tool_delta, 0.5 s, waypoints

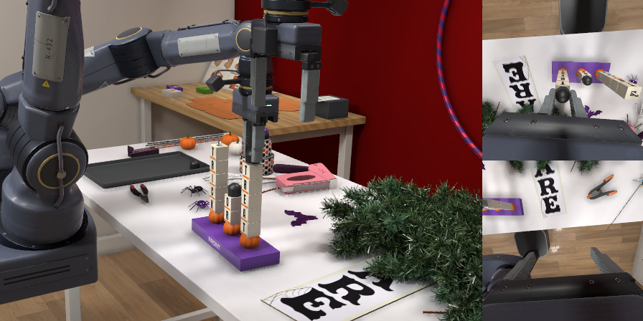R 64 188 957, 0 100 0, 54 0 -84, 110. L 32 343 1256, 0 100 0, -41 0 91, 27. Base. Camera 571, 1 27 96, 100 -3 0

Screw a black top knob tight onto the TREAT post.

R500500500 L500501499500500583495 B500500500
